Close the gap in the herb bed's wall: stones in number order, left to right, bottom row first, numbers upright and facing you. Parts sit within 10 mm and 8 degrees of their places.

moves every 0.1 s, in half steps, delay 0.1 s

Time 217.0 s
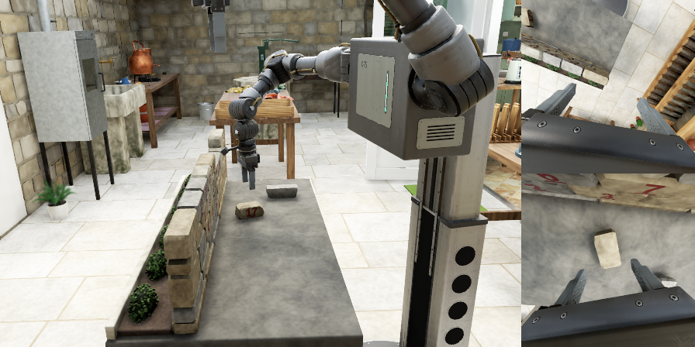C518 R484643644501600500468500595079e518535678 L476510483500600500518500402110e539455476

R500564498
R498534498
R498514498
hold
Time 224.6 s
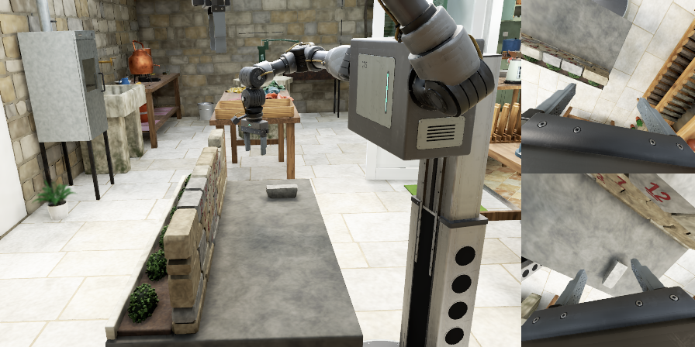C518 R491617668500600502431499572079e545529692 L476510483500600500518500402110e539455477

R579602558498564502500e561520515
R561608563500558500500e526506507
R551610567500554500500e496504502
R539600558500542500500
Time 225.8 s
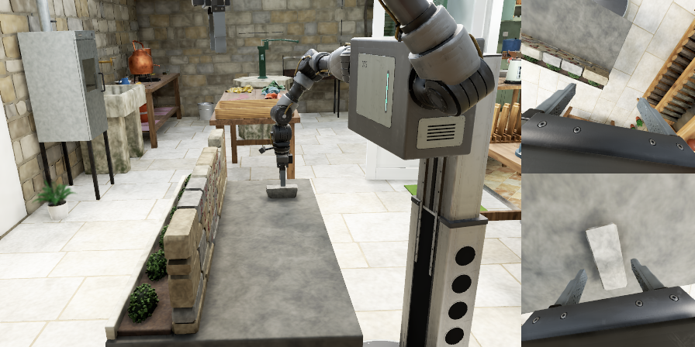C518 R518658693500600500500500600079e552536694 L476510483500600500518500402110e539455476

hold
R498516502
R496534502
R496542502
R498542502e475526489
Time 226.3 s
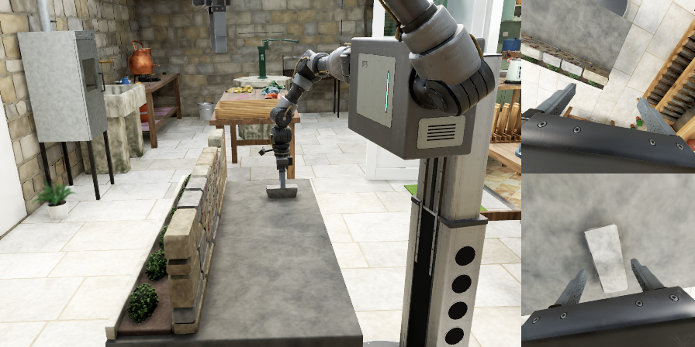C518 R518662693500600500500500600079e548537693 L476510483500600500518500402110e539455476

R500542502e481530489 Le502498500
R502540500500500502465e481528489
R500528498500500502500e486520491
Re498512498
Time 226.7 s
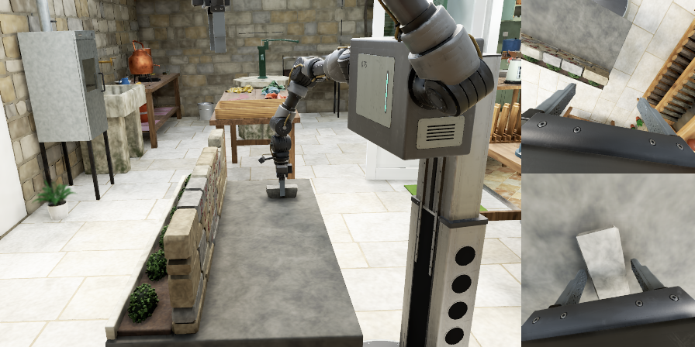C518 R518670693500600500500500600079e543543691 L476510483500600500517500402110e540455476

R500502500
hold
hold
hold
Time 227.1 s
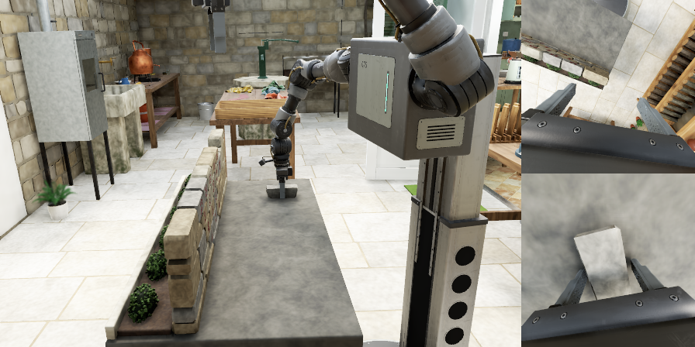C518 R518672693500600500500500600072e543545691 L476510483500600500517500402110e540455476

R500500500
hold
hold
hold
R500476500
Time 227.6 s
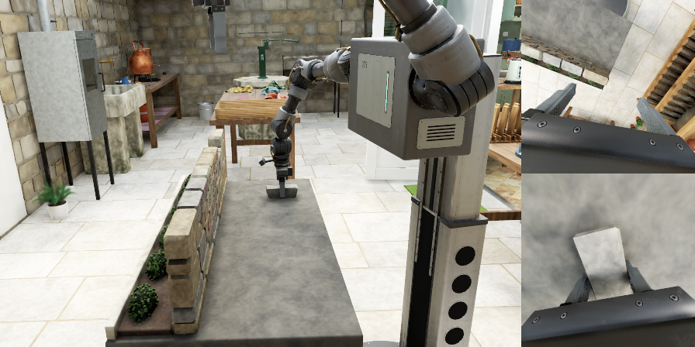C518 R518672693500600500500500600056e543545691 L476510483500600500518500402110e540455476

R500446500
R498402500
R498366498500504500500
R490350495500516500500
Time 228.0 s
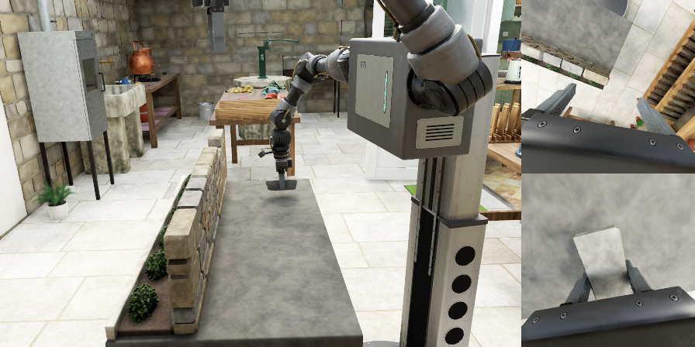C518 R517659693500600500500500600056e549539693 L476510484500600500518500402110e540455476

R480354493500530500500
R462362490502546500500
R444372489502562500500
R421388486502572500500
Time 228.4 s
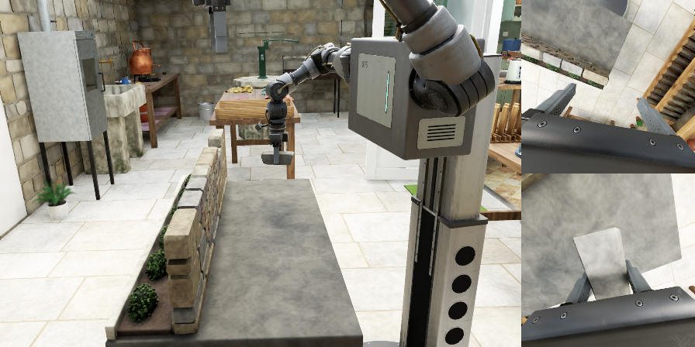C518 R513631692500600501525499597056e564530697 L476510483500600500518500402110e540455476

R405402483500576500500
R419432484500560502500
R445460487502540502500
R462476492502526500500
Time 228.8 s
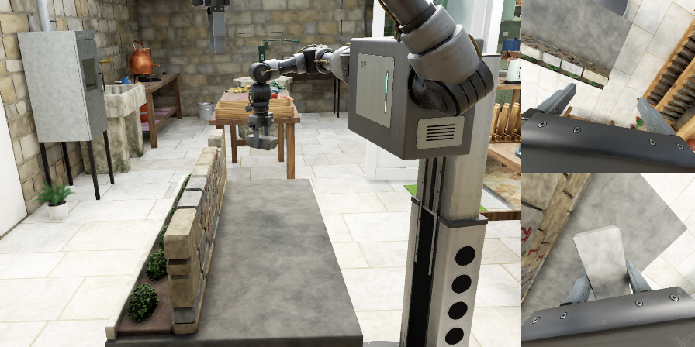C518 R496615689500600501565499576056e555530695 L476510483500600500518500402110e540455476

R464478492500524500500
R464480492500524500500
R462478492500524502500e464490490 Le498500500
R458476492502526502500e463484488
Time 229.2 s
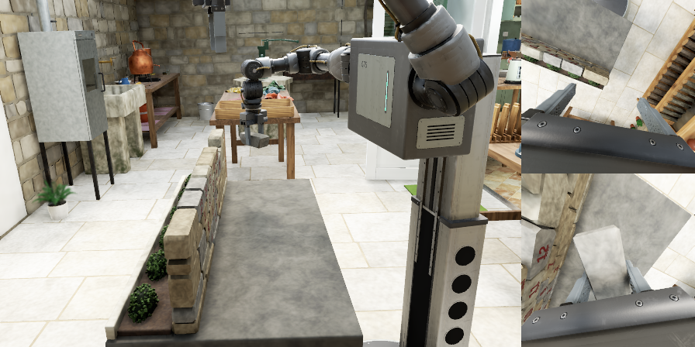C518 R490612689500600501576499565056e548531693 L476510484500600500517500402110e540455476

R426466492502544502500e431476474
R390462488502564500500e390464452 Le502500500
R366466487502572500500e367452429
R358472493504568502500e362460411
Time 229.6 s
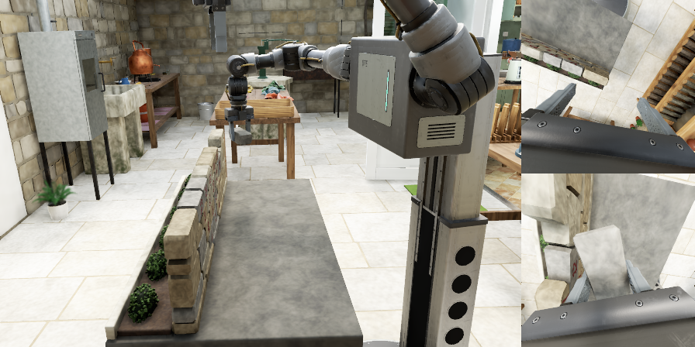C518 R476608687501600501592499538056e533526688 L477510484500600500518500402110e539454475

R376488496502550502500e373486403
R402504495502530502500e389510400
R444514497502514502500e431522432
R476516499e468518464
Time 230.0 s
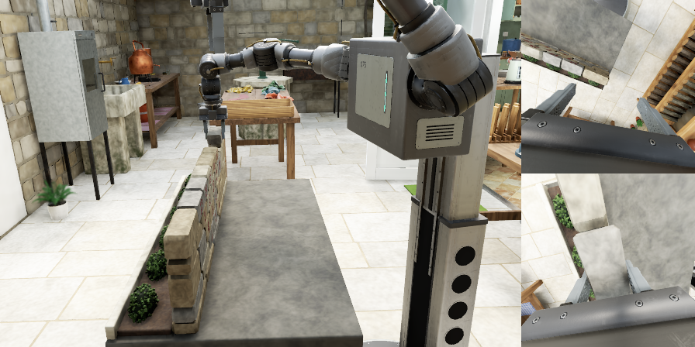C518 R448606686500600502600500500056e507523668 L476510483500600500517500402110e540455476

R498510500e492510492
R504502500500500500500e498500498
hold
hold
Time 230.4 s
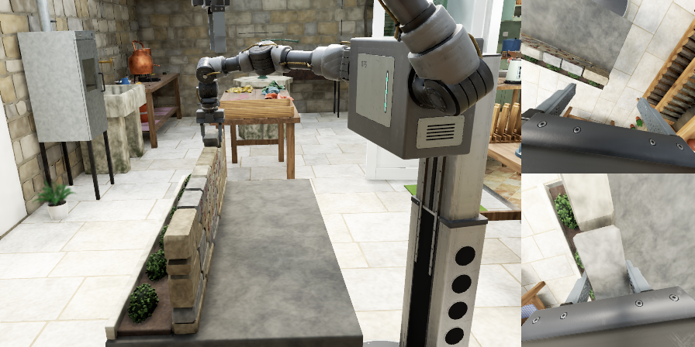C518 R447609686500600502600500499056e503525664 L476510484500600500518500402110e540455476

hold
hold
R504492498
R504490496
hold
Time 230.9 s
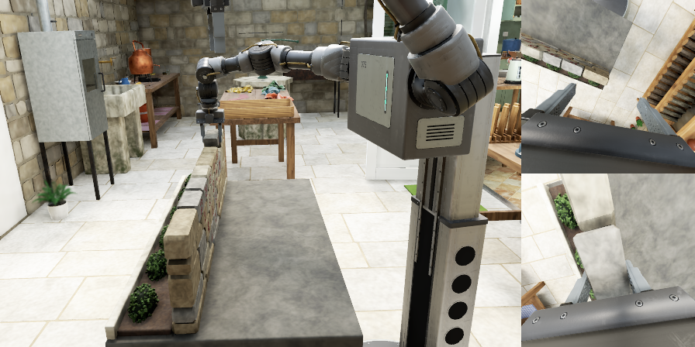C518 R447609686500600502600500500056e503525664 L476510484500600500518500402110e540455476

hold
hold
R502506496
R504518496
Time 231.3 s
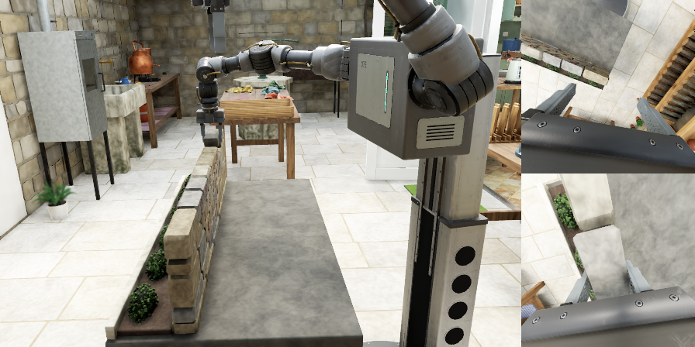C518 R447609686500600502600500499056e503525664 L476510483500600500518500402110e540455476

R504526496
R502524498
R500520498
R502512498
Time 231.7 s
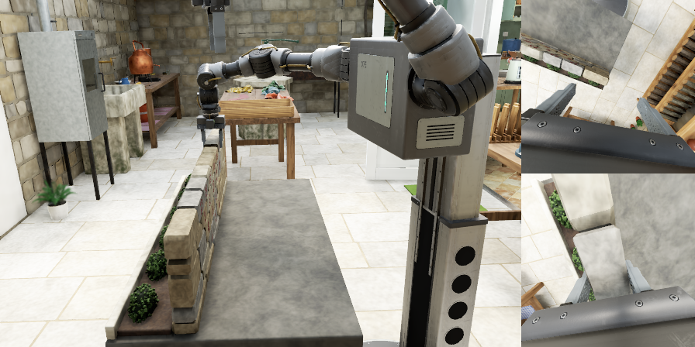C518 R447616686500600502600500500056e503528664 L476510484500600500518500402110e540455476

R502506498
R502510498500500500520
hold
R502508498
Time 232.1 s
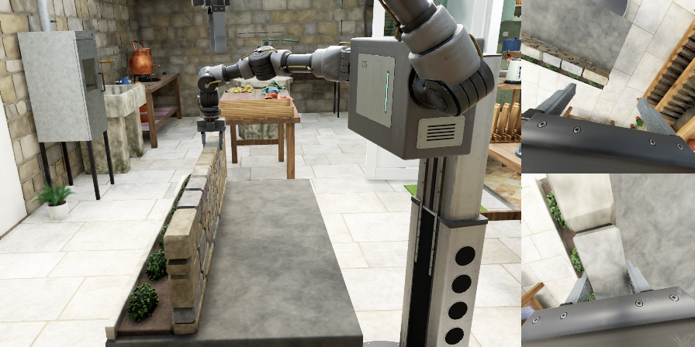C518 R447618685500600502600500499056e503530664 L476510483500600500518500402110e540455476

hold
hold
hold
hold
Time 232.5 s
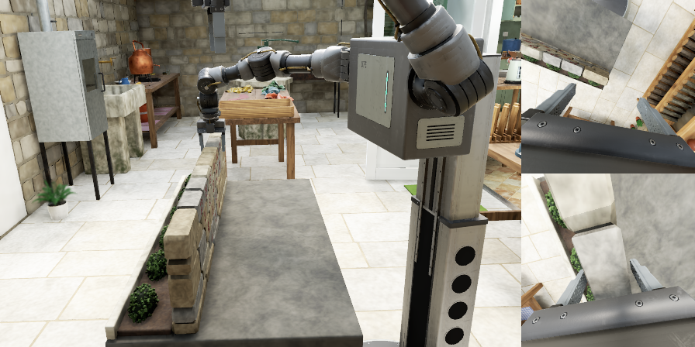C518 R447619685500600502600500499076e502531663 L476510483500600500518500402110e540455476

hold
hold
hold
hold
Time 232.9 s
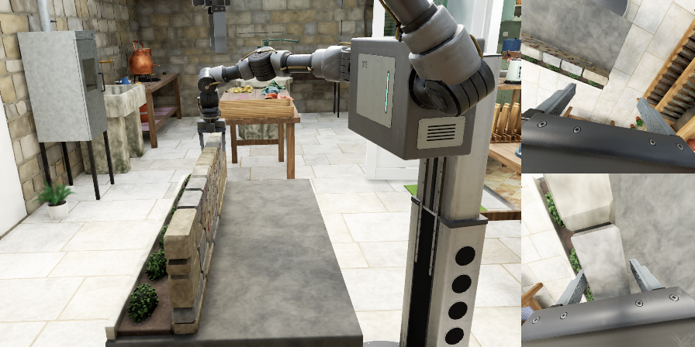C518 R447619685500600502600500499076e502531663 L476510483500600500518500402110e540455476

hold
hold
R500500500
hold
hold
